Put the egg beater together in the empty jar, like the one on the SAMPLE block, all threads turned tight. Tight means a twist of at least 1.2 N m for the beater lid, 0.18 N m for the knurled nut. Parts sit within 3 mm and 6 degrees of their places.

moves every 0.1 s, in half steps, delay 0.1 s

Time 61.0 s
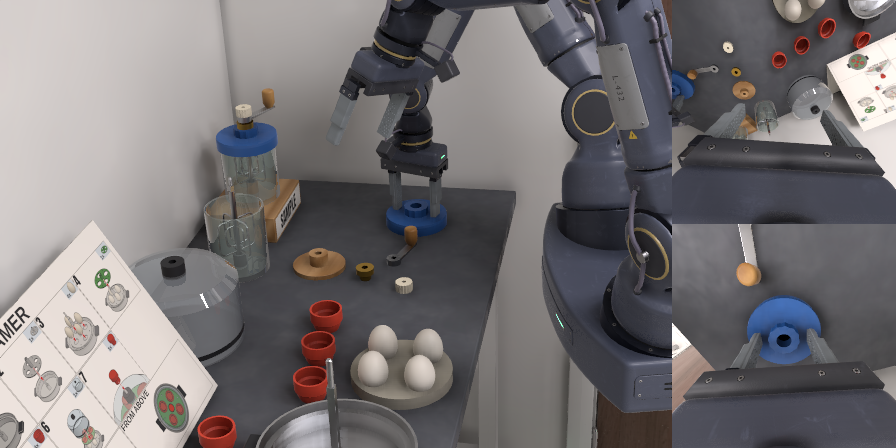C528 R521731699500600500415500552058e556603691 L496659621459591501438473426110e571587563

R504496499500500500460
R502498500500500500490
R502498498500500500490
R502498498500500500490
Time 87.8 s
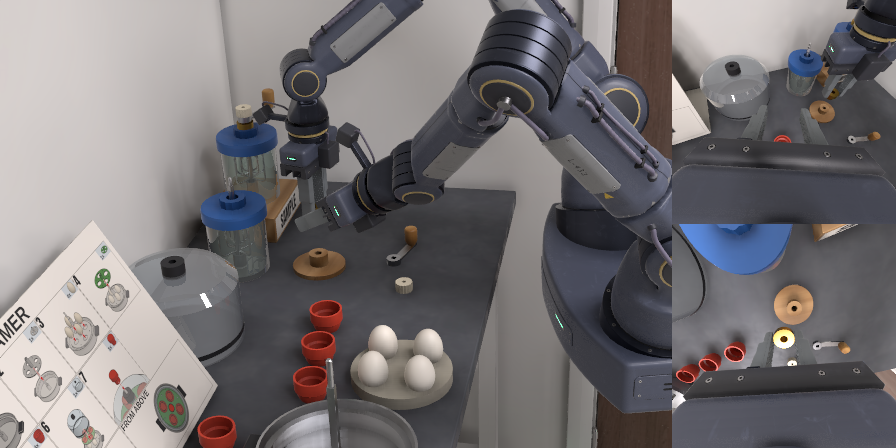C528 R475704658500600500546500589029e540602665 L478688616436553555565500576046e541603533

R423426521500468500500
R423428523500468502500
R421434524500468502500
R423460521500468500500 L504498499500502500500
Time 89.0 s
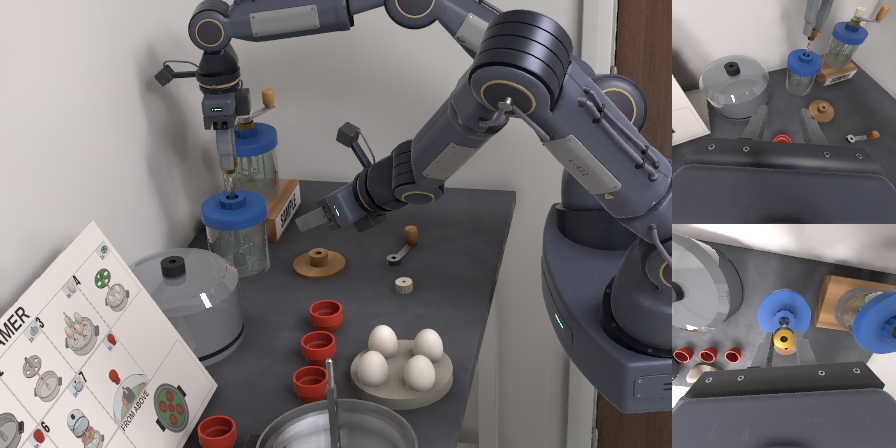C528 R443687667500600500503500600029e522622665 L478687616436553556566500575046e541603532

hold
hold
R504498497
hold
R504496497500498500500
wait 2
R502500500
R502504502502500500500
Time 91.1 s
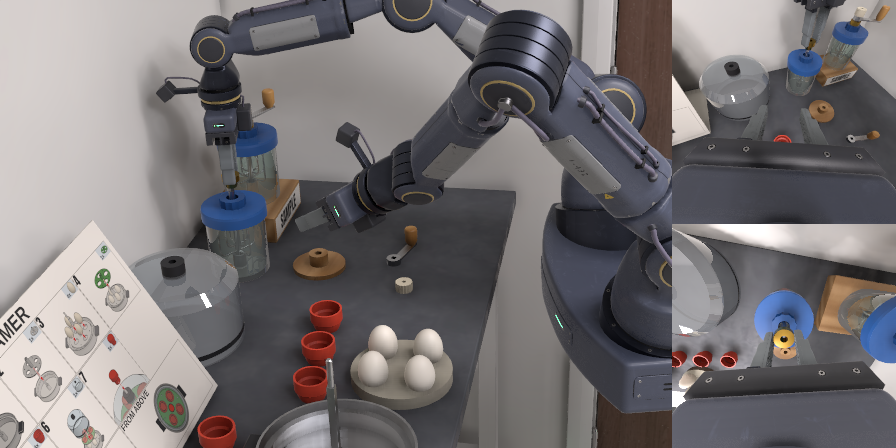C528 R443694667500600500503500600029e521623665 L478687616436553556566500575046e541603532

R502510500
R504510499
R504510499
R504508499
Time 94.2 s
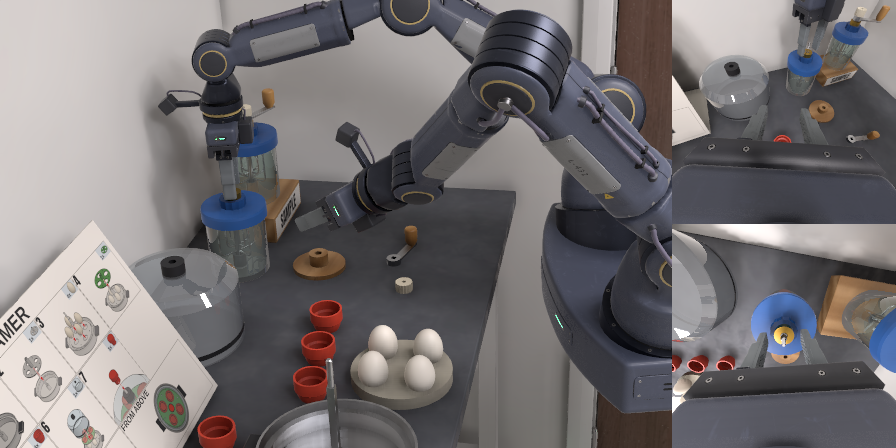C528 R443698667500600500503500600047e521624665 L478687616436553556566500575046e541603532

R544450497500482500497
R569478497500470500500
R584518494500462500500
R588548493500460500500
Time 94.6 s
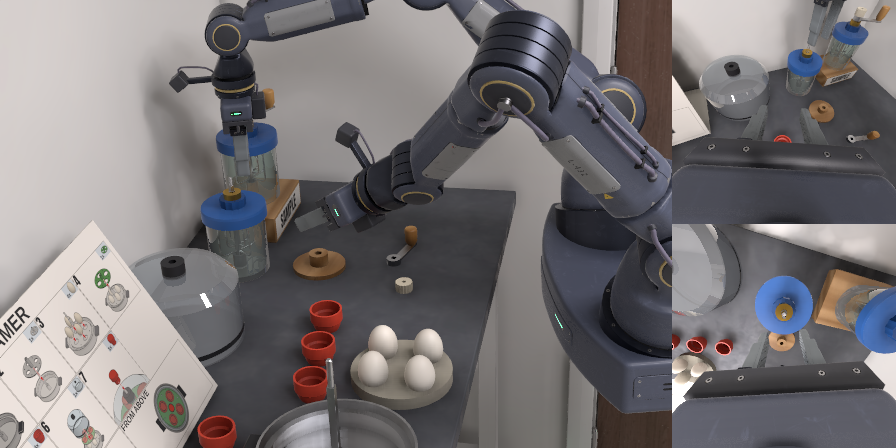C528 R452689667500600500490500600044e529613667 L478687616436553556566500575046e541603532

R592556492500460500500
R593556494500460498500
R593556494500460498500
R591556494500460500500
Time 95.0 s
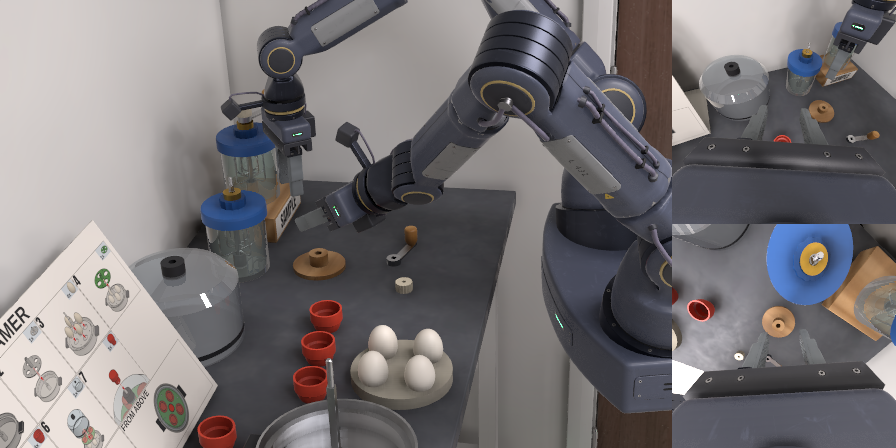C528 R471701665500600500461500592044e540604673 L478687616436553556566500575046e541603532

R590556493500458500500
R590554493500460500500
R590554493500460500500
R587552495500462498500
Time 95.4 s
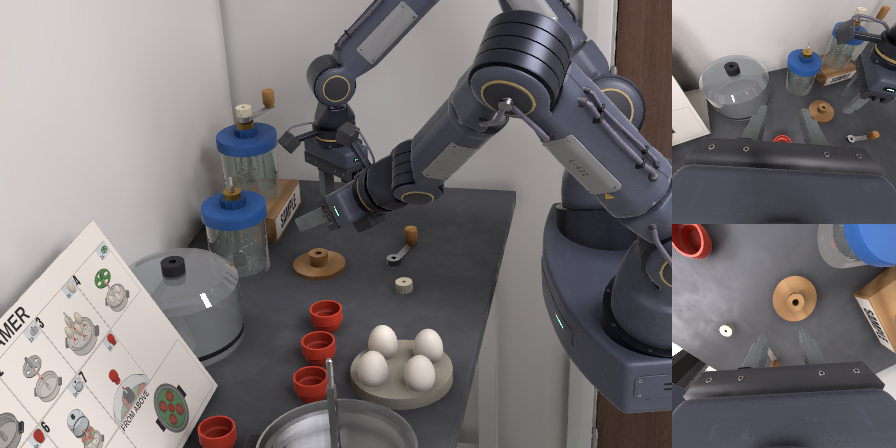C528 R490713664500600500435499576044e546601676 L478687616436553556566500575046e541603532

R580550494500464498500
R566540495500472500500
R546526497500480500500
R524512497500490500500
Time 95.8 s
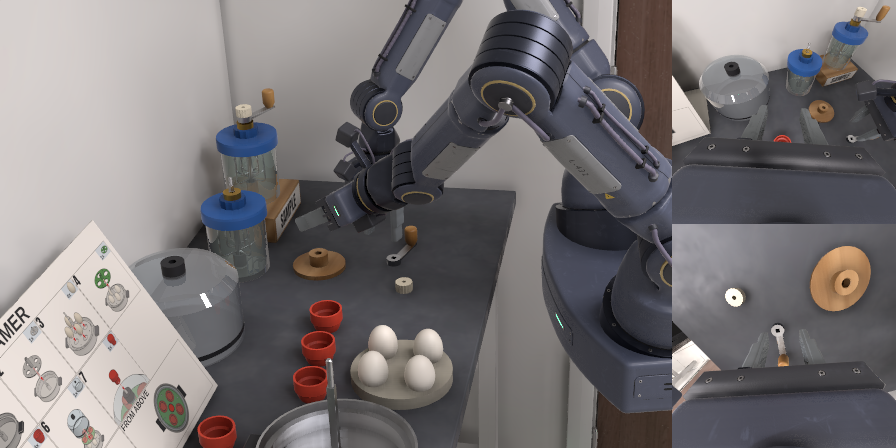C528 R506724663500600500418500557044e548600678 L478687616436553556566500575046e541603532

hold
hold
R502498500
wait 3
R500500500
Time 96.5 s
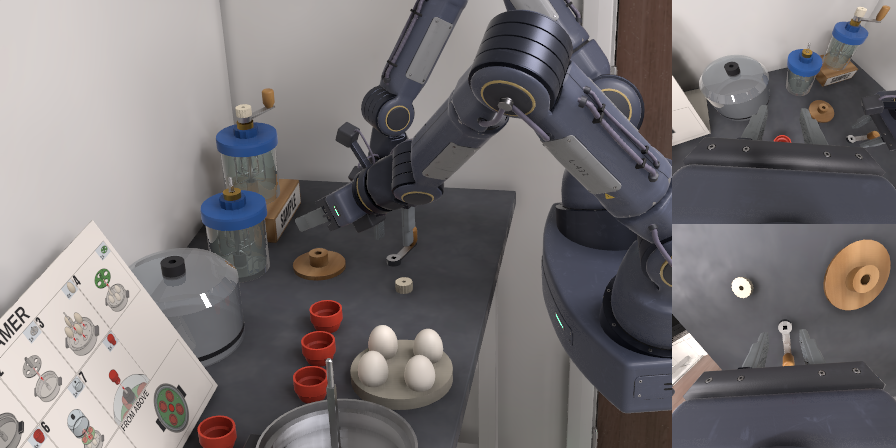C528 R509726663500600500415500553044e548600679 L478687616436553556566500575046e541603532

hold
hold
hold
R502508500500498500500
R500520500
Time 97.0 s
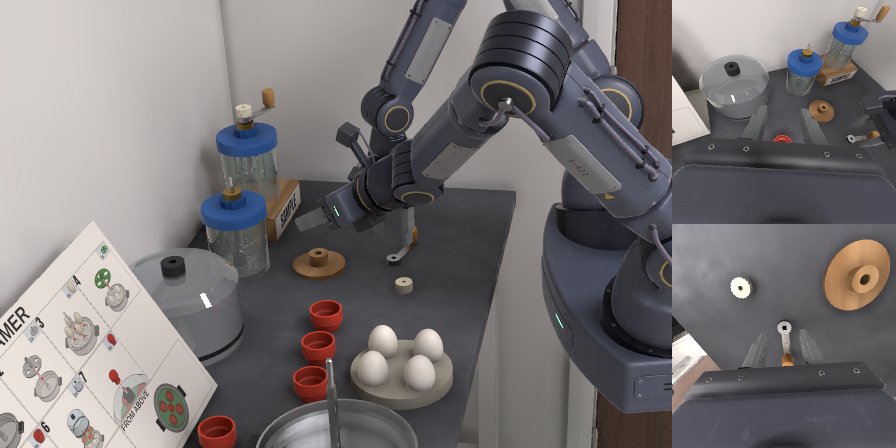C528 R509726663500600500415500553044e548601679 L478687616436553556566500575046e541603532

R500534502500498500500
R502540500
R504538499
R502526500
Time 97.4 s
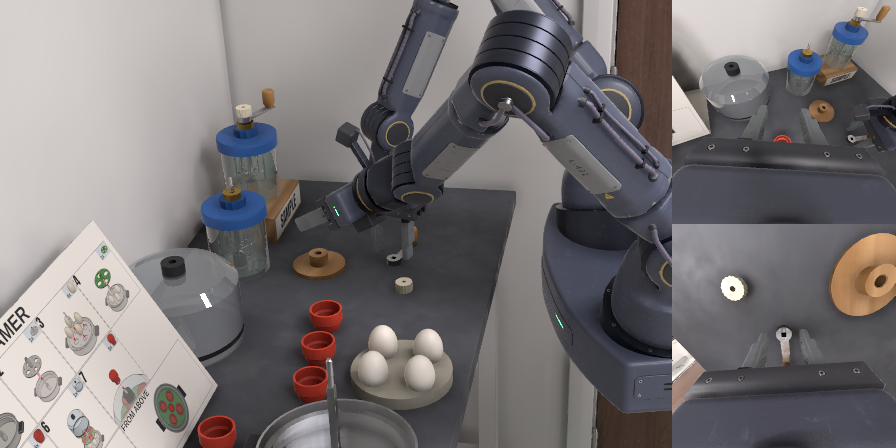C528 R509733664500600500415500552044e543604678 L478687616436553556566500575046e541603532

R502512500
R502502500
hold
R502498500500500500460
R502498500500500500460
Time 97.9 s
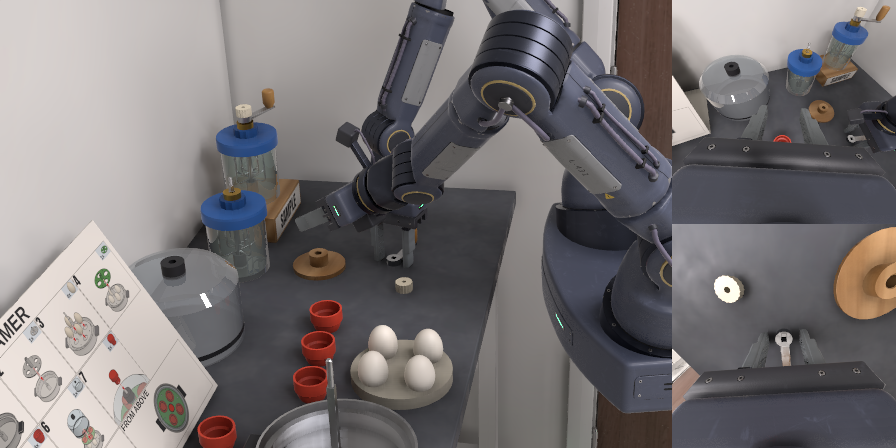C528 R509736664500600500415500552044e540607678 L478687616436553556566500575046e541603532

R502498500500500500460
R502498498500500500460
R502498498500500500472
hold
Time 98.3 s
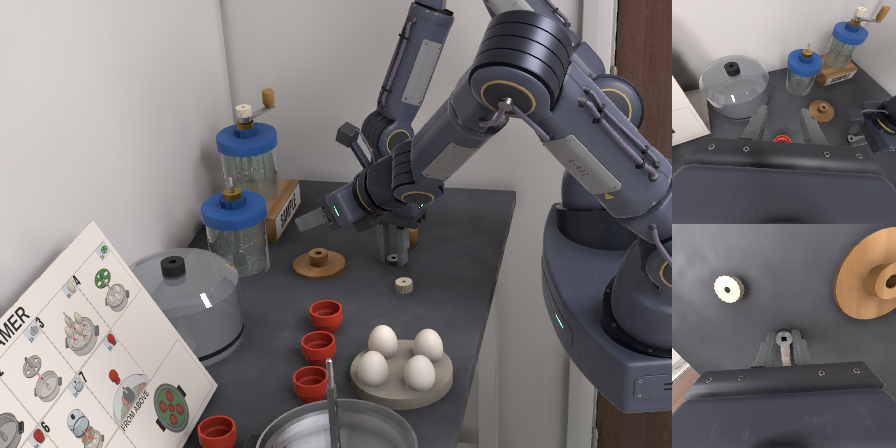C528 R509736664500600500415500552022e540607678 L478687616436553556566500575046e541603532

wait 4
R502488500
R500474500
R496454501500504500500
R488438500500514500500
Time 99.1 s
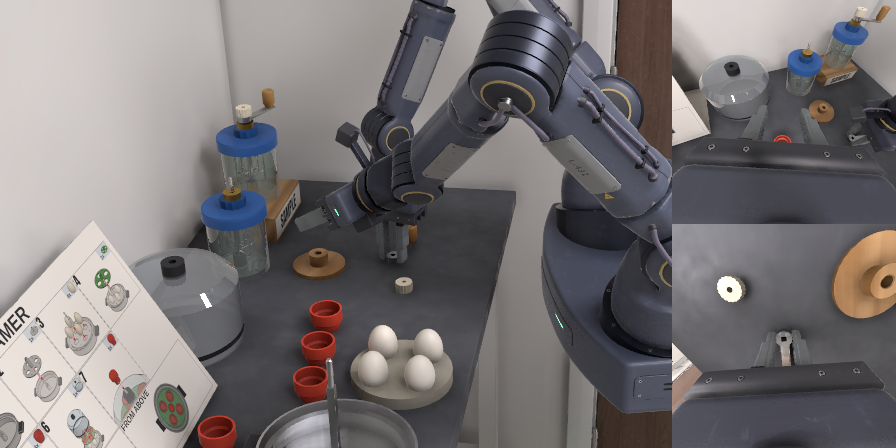C528 R509734664500600500415500552022e542605678 L478687616436553556566500575046e541603532

R464436501502534500500
R439442500500552500500
R427446500500562500500
R427448504500564500500
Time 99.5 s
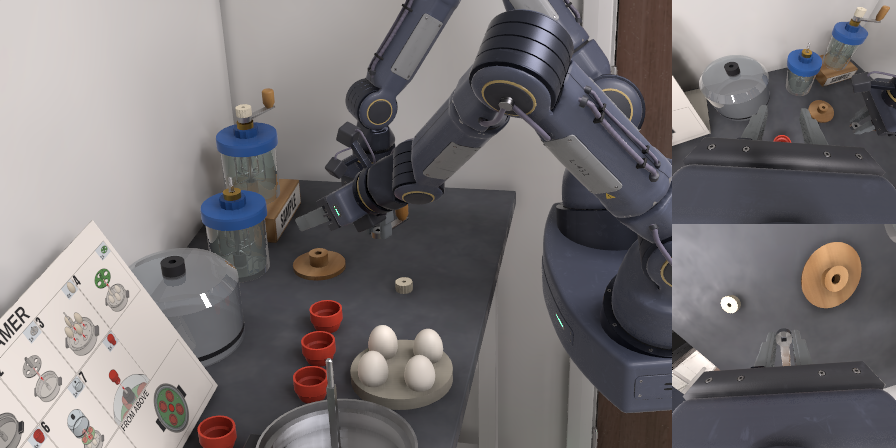C528 R501721664500600500429500571022e547601677 L478687616436553556566500575046e541603532

R427446504500564502500
R425444502500566502500
R425444502500566500500
R425446502500564500500
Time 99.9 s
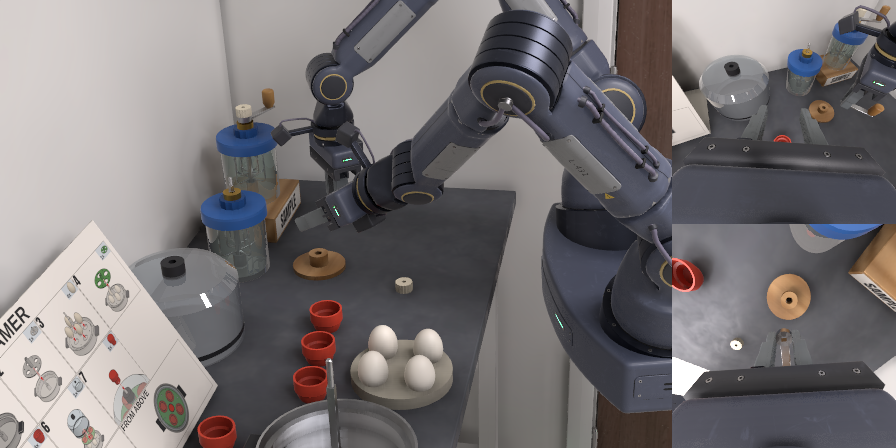C528 R487711665500600500464500593022e545601673 L478687616436553556566500575046e541603532

R427446502500564500500
R427446502500564502500
R425444504500566502500
R425444504500566500500
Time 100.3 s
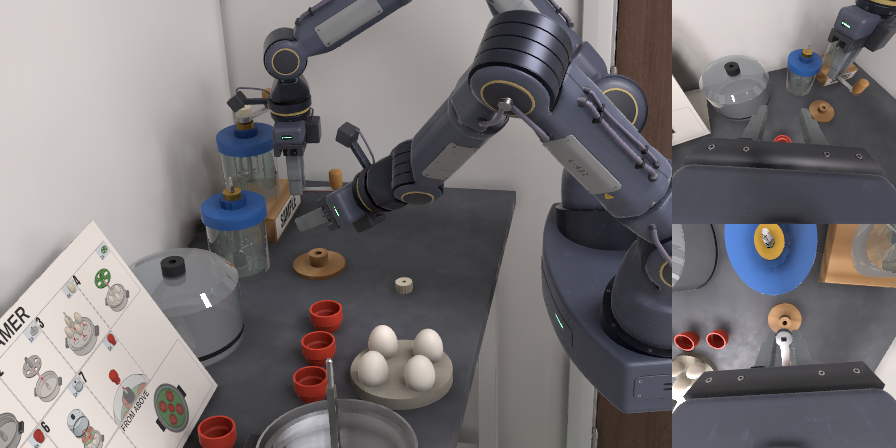C528 R469698665500600500517500599022e539604668 L478687616436553556566500575046e541603532

R427448504500564500500
R429454502502562502500
R433474503502560502500
R439494502500556502500
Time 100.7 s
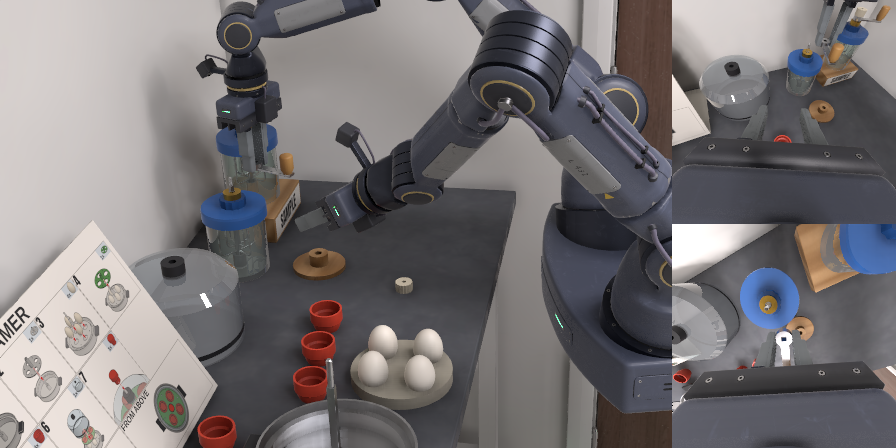C528 R452688666500600500561500579022e529611662 L478687616436553556566500575046e541603532

R464514503498534502500
R486520501
R500514502
R502504500
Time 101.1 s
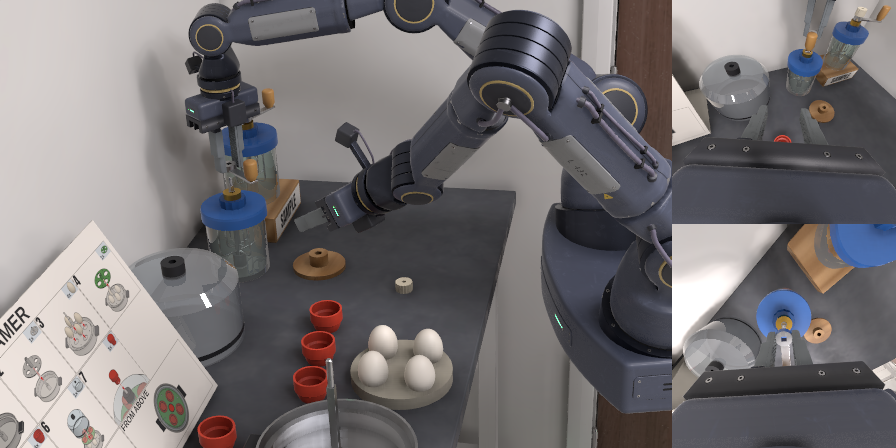C528 R444689666500600500580500561022e522620660 L478688616436553556566500575046e541603532

R502498500
hold
hold
R502502500500500498500
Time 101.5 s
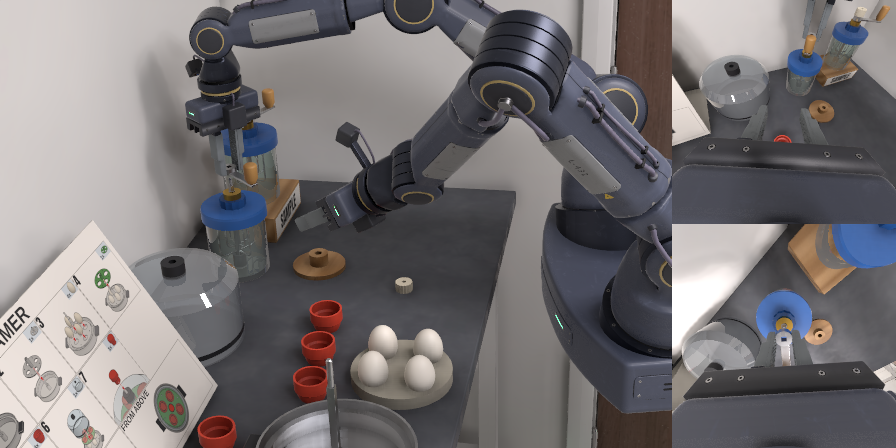C528 R443690667499600500579501561022e522620660 L478687616436553556566500575046e541603532

R502506500
R502510498
R504510497
R504510499
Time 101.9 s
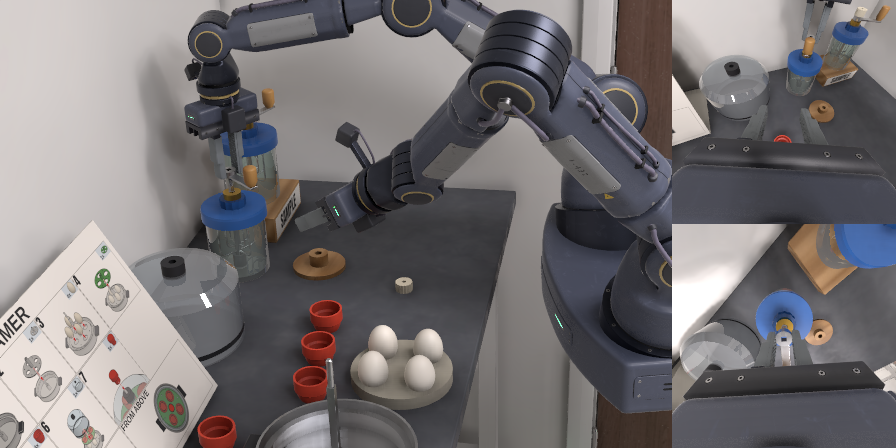C528 R443692666500600500579500561022e521622660 L478687616436553556566500575046e541603532

R504510499
R502510500
R502510500
R502510500
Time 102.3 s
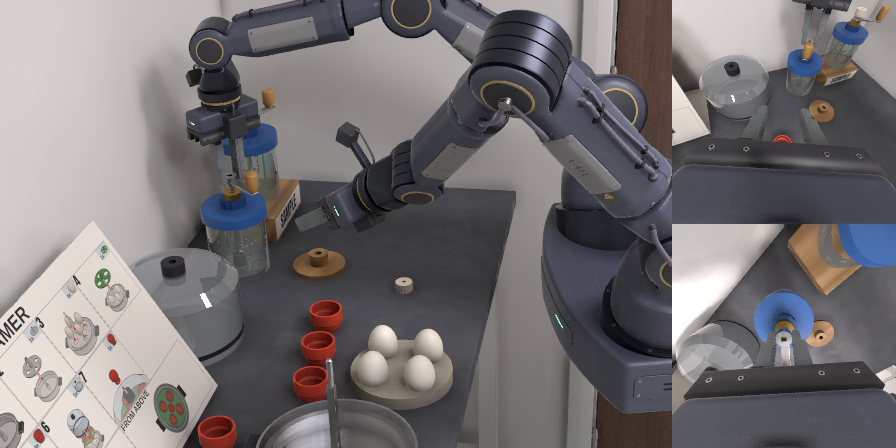C528 R443694667500600500579500561022e521622660 L478687616436553556566500575046e541603532

R504508499
R504508499
R502508500
R502510500
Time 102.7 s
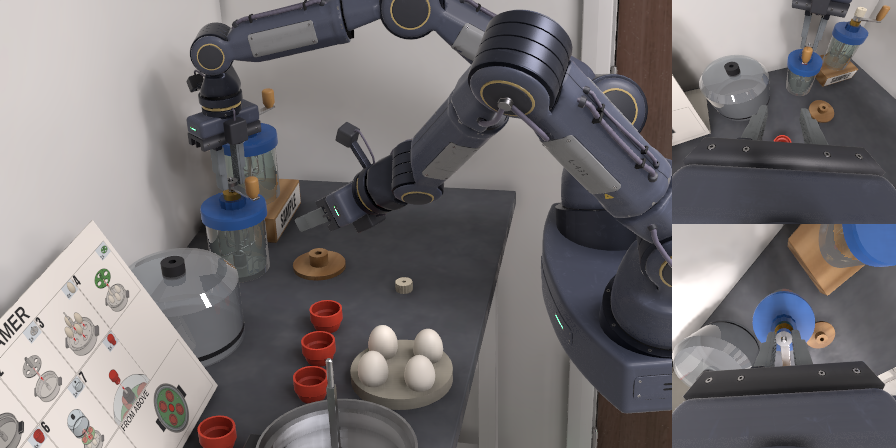C528 R443697667500600500579500561022e520622660 L478687616436553556566500575046e541603532

R502510500
R504510499
R504508499
R502498500
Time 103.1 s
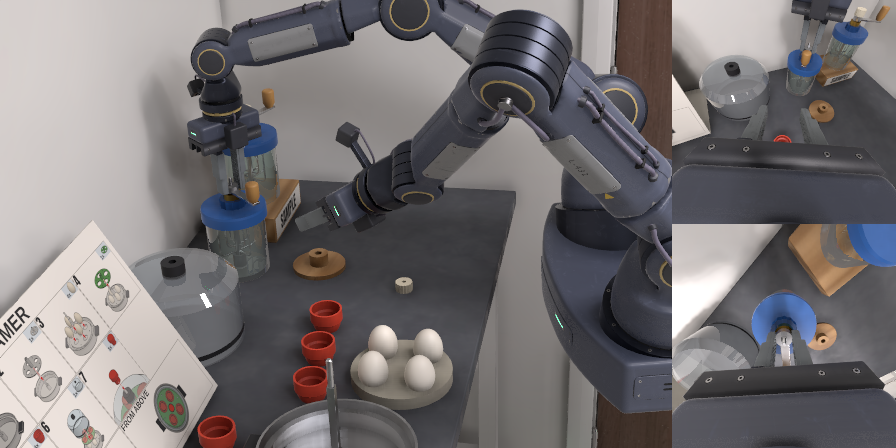C528 R443699667500600500579500561022e520623660 L478687616436553556566500575046e541603532

R502498500
hold
hold
hold
hold
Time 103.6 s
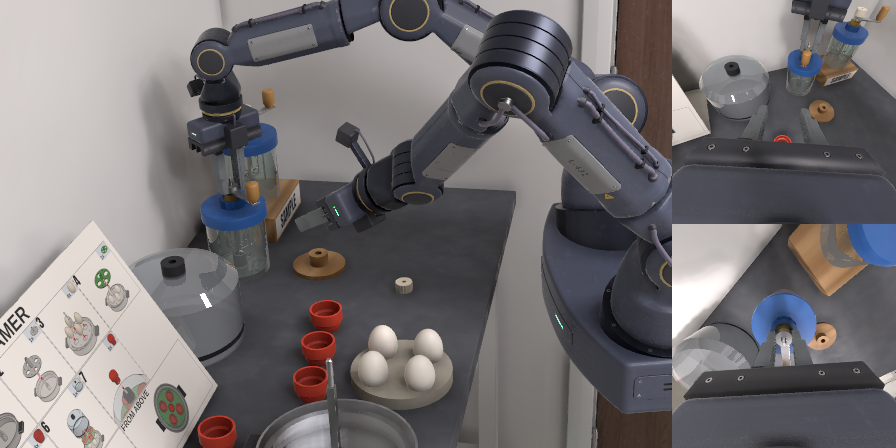C528 R443699667500600500579500561022e520623660 L478687616436553556566500575046e541603532

R504498499500500500518
hold
hold
R502498498
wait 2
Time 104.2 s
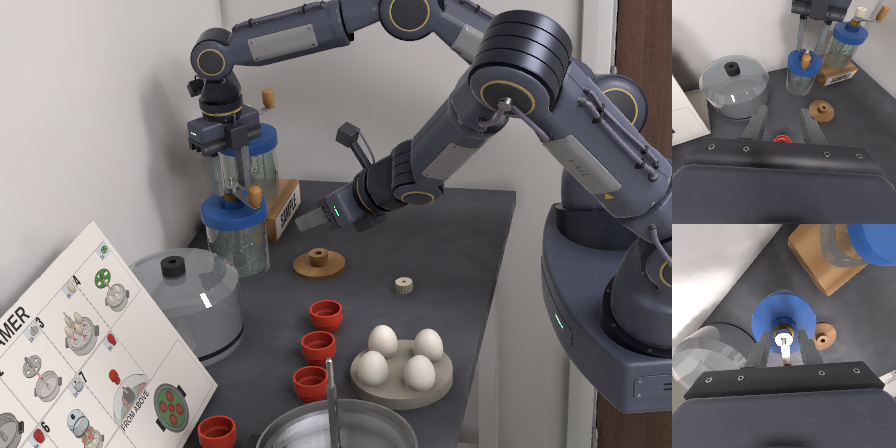C528 R443698667500600500579500561040e520623660 L478687616436553556566500575046e541603532

R502494500
R502484500
R504470499
R504454499
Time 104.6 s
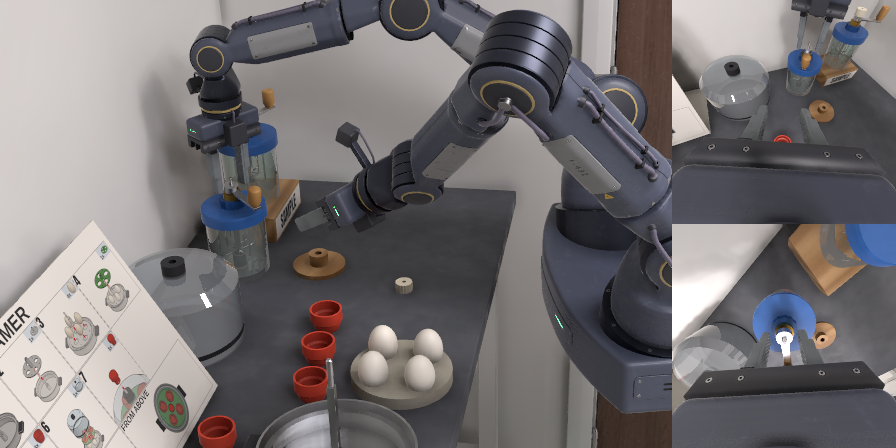C528 R443697666500600500579500561040e520623660 L478687616436553556566500575046e541603532

R511446496502492500509
R532446488502474500500
R555456479500456500500
R568472474500444500500
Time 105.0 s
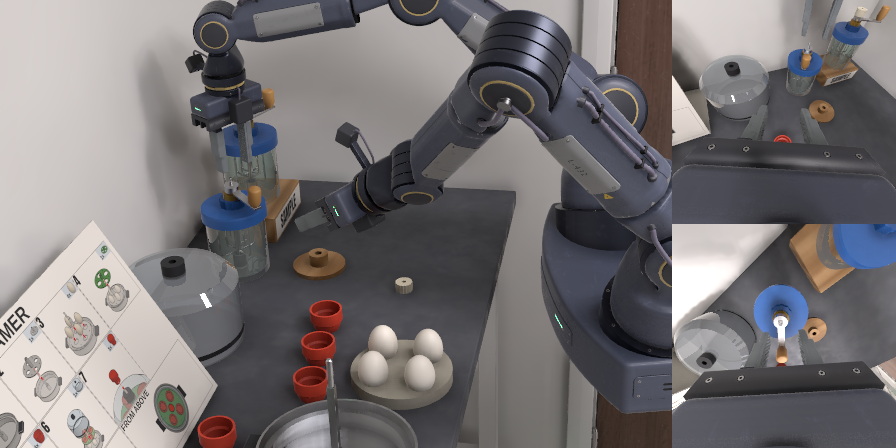C528 R447686665500600501571499570040e524617660 L478687616436553556566500575046e541603532

R572492472500438500500
R572506474500436498500
R572518474500438498500
R572540474500438500500
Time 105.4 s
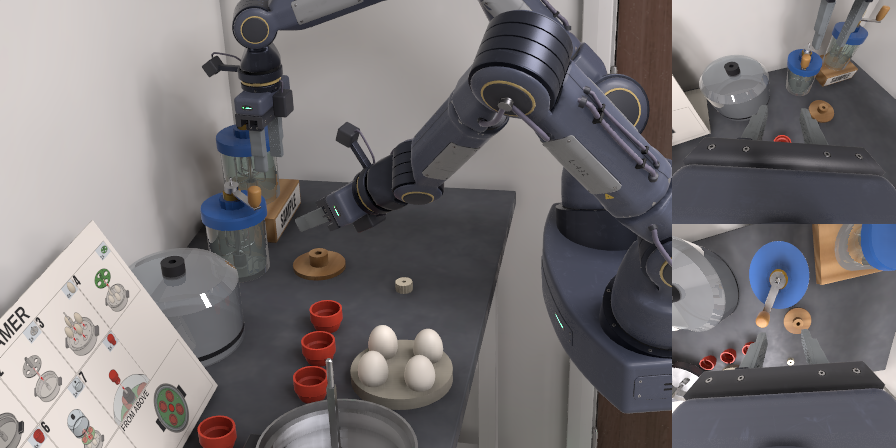C528 R462685660500600501533499594049e536604662 L478687616436553556566500575046e541603532

R576558471500436500500
R576566471500436498500
R576566473500436498500
R572564474500438500500
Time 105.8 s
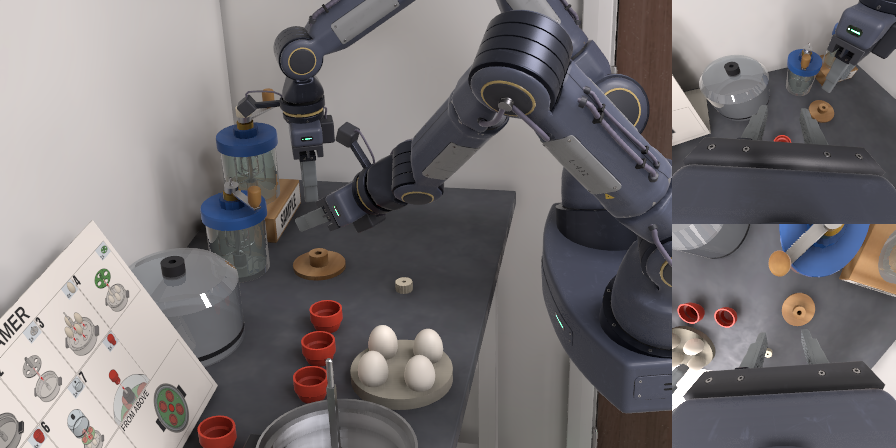C528 R478698654500600501486500599049e544599666 L478687616436553556566500575046e541603532

R574566473500438500500
R574566473500438500500
R574566471500436500500
R576568471500434500500
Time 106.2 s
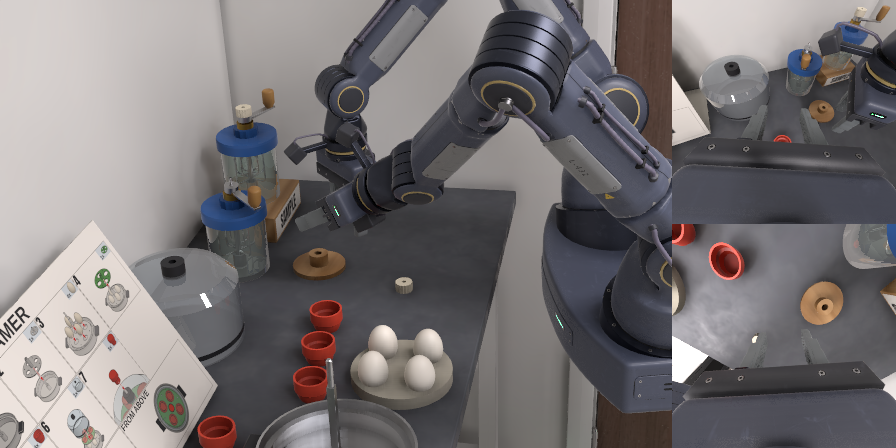C528 R493712648500600501443499582049e546598668 L478687616436553556566500575046e541603532

R572566474500438498500
R569560476500444498500
R555550479500454500500
R538534484500468500500
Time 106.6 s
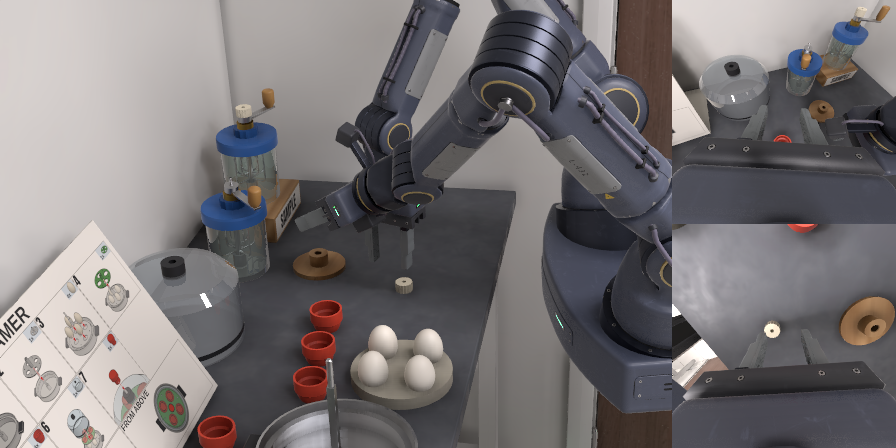C528 R508726643500600501413500549049e542600667 L478687616436553556566500575046e541603532

R521520492500482500500
R510508498
hold
hold
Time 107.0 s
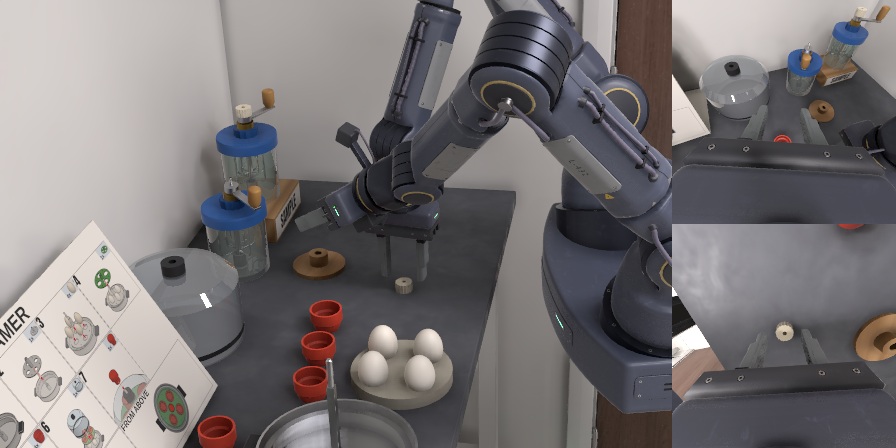C528 R512730642500600501408500539049e539602665 L478687616436553556566500575046e541603532

R500508498498500500500
R498520498
R498526500
R500524500
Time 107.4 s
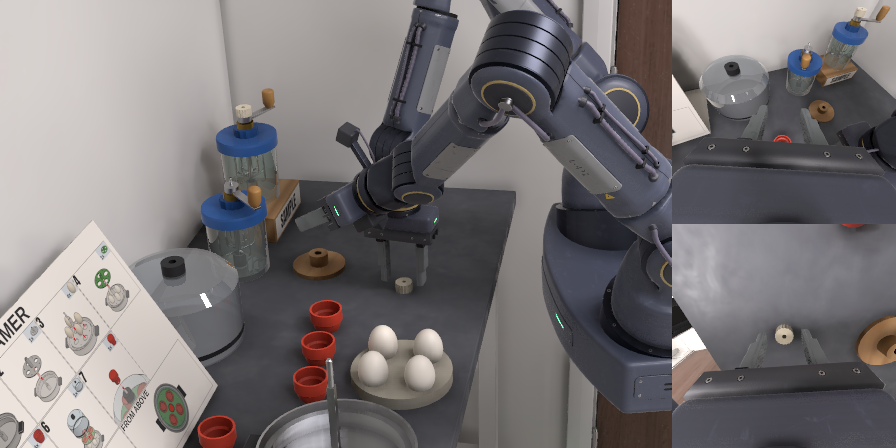C528 R511733641500600500408500539049e538603665 L478687616436553556566500575046e541603532

R502514500
hold
hold
R502498500500500502460
R502498500500500500460
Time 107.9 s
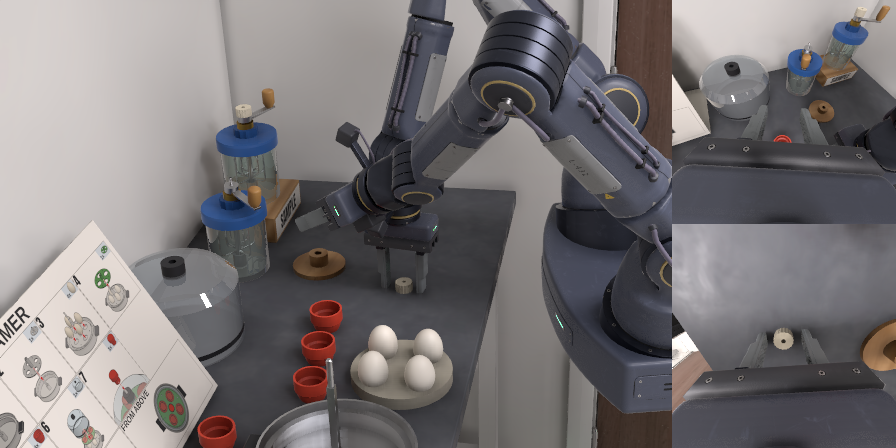C528 R511736641500600500408500539049e535606663 L478687616436553556566500575046e541603532

R502498500500500500460
R502498500500500500460
R502498500500500500473
hold
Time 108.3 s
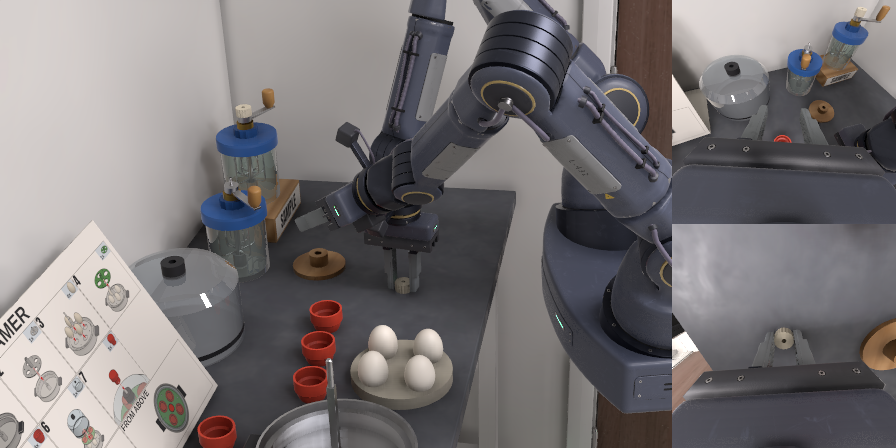C528 R511736642500600500408500539026e535605663 L478687616436553556566500575046e541603532

hold
hold
R502488500
R500474500
R496454501500498500500
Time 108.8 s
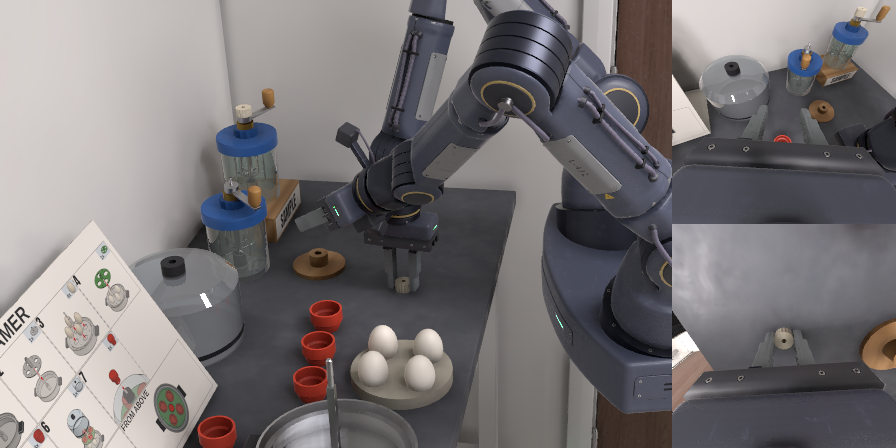C528 R511735641500600500408500539026e536605664 L478687616436553556566500575046e541603532

R489438504500492500500
R464430515500476500500
R441430524500460500500
R430430528500454500500
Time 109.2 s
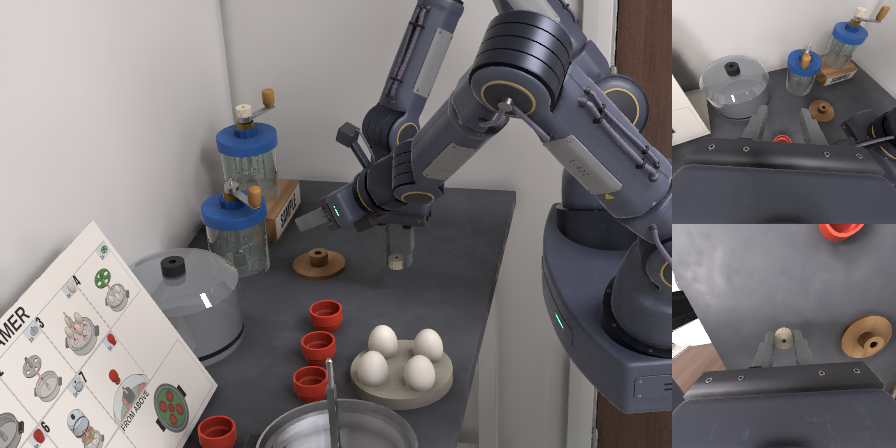C528 R507723643500600500405500531026e544600670 L478687616436553556566500575046e541603532

R428430526500452500500 L500500502
R428430526500452502500 L496500509502502502500
R428430528500452502500 L488500523505504505500e470528494
R430432528500452500500 L476504543510508508500e444558486
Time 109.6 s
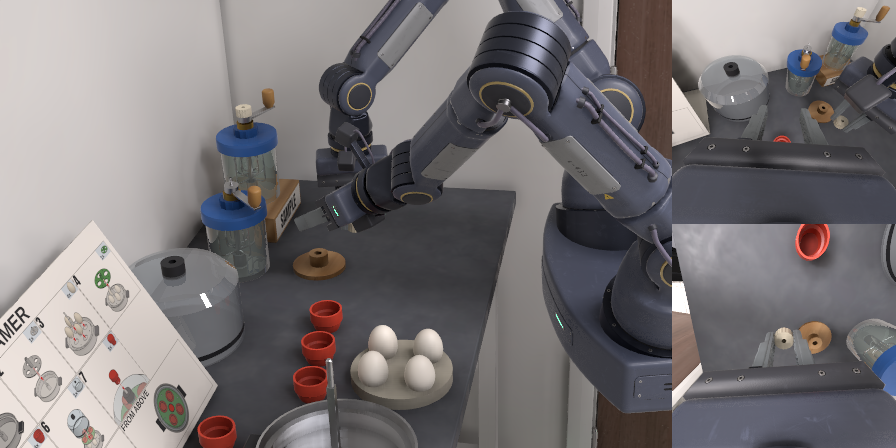C528 R492708649500600499400500496026e547601677 L477688617436552557566500575046e540603532

R428432526502452500500 L464508566513512514500e418596479
R426430527502452502500 L453508583518514517500e400644471
R428432526500452500500 L448506588520514517500e402684470
R424438529500450500500 L449506583520514517500e420700479
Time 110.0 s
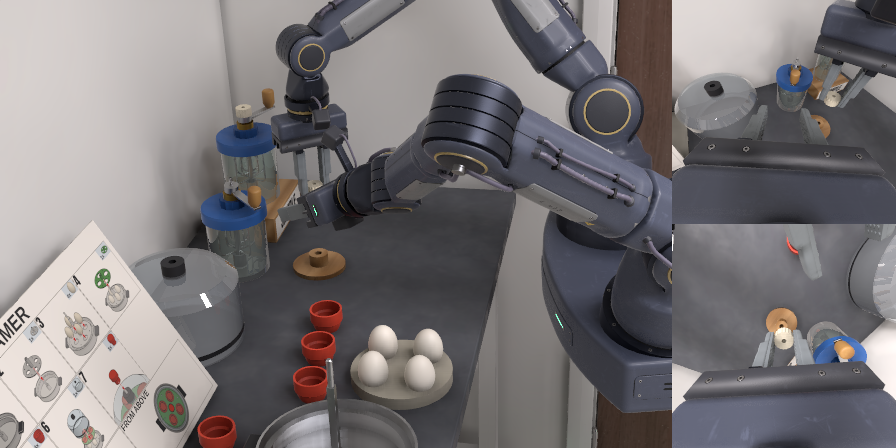C528 R476693655500600500408500462026e544604679 L470689630437542565572500569046e525622528

R420452530500446500500 L455504572518512517500e448686494
R414472531500442502500 L469500551513508514500e471640508
R409492534500440502500 L482500532508506509500e487590509
R417514533500444502500 Le495546507
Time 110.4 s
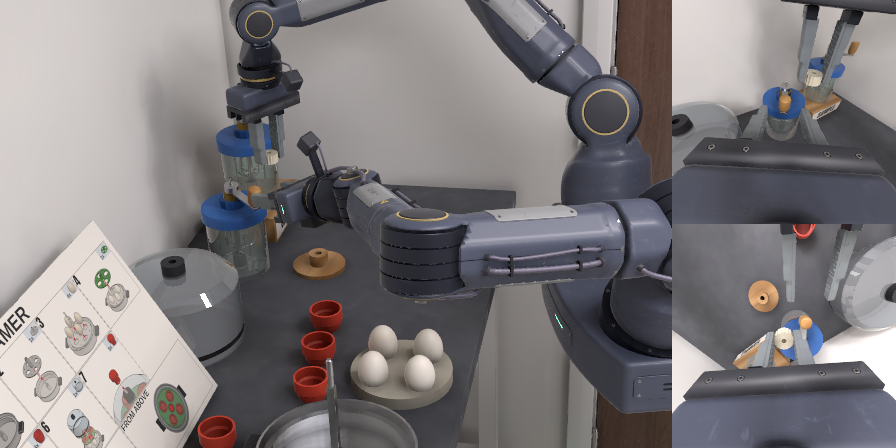C528 R458683661500600499429500429026e534612679 L460691645439527574577500563046e512658527

R432528526500454502500 L501500504
R462530514502472502500
R486526503
R498514500 L504498499502500500500
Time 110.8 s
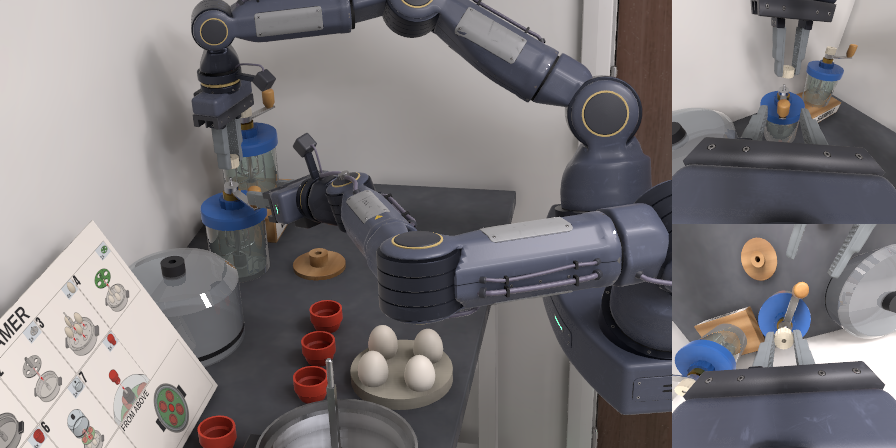C528 R444688667501600499456500410026e522627675 L458691647440525576578500562046e512663528

R502506500
hold
hold
hold
